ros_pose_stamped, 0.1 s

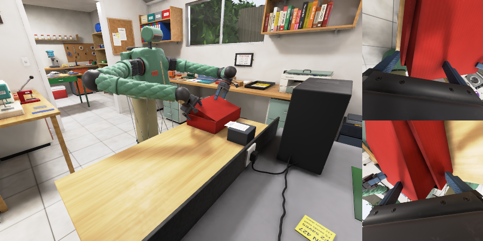R 783 -238 104, -15 72 -68, -21 -69 -69, 110. L 791 41 124, -15 -38 -91, 10 -92 37, 110. Base. Camera 1409 -1026 468, -63 67 -39, 73 68 -2
right_pose: {position: {x: 0.7827, y: -0.2383, z: 0.1039}, orientation: {x: -0.913, y: 0.071, z: 0.112, w: 0.386}}
right_gripper: {position: 0.1100}
left_pose: {position: {x: 0.7911, y: 0.0407, z: 0.1239}, orientation: {x: 0.977, y: 0.036, z: -0.083, w: 0.191}}
left_gripper: {position: 0.1100}
base: {forward: 0.0000, left: 0.0000, turn_left: 0.000}

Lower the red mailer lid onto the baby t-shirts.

right_pose: {position: {x: 0.7812, y: -0.2384, z: 0.0952}, orientation: {x: -0.915, y: 0.060, z: 0.088, w: 0.390}}
left_pose: {position: {x: 0.7883, y: 0.0405, z: 0.1156}, orientation: {x: 0.980, y: 0.031, z: -0.058, w: 0.189}}
